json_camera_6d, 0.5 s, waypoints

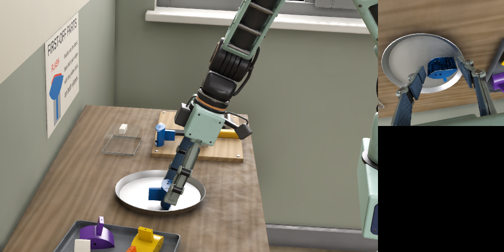R -33 119 1262, -39 86 32, 5 36 -93, 70. Base. Camera 1427, 5 -93 -36
{"arm": {"position": [-0.033, 0.119, 1.262], "rotation": [0.918, 0.351, 0.187, 0.051, 0.364, -0.930], "gripper": 0.070}, "base": [0.000, 0.000, 0.000]}

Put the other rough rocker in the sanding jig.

{"arm": {"position": [-0.034, 0.121, 1.262], "rotation": [0.920, 0.347, 0.184, 0.051, 0.359, -0.932], "gripper": 0.030}, "base": [0.000, 0.000, 0.000]}
